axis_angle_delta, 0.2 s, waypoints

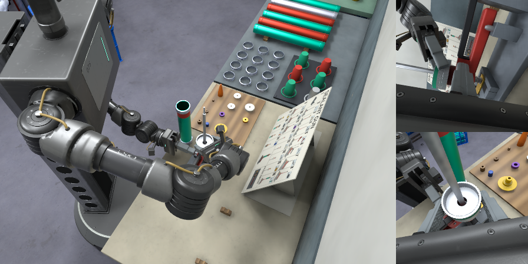R 451 -41 118, -47 67 -58, 82 57 0, 65. L 401 -55 79, 90 -43 0, 0 0 -100, 0. Base. Camera 472 -694 1109, -4 58 -82, 100 4 -2

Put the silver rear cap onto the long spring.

right position: -0.3 0.0 -0.1; rotation: 0.02 0.00 -1.00 15.3; gripper: 6.0
left position: 0.0 0.0 0.0
base: 0.0 0.0 0.0
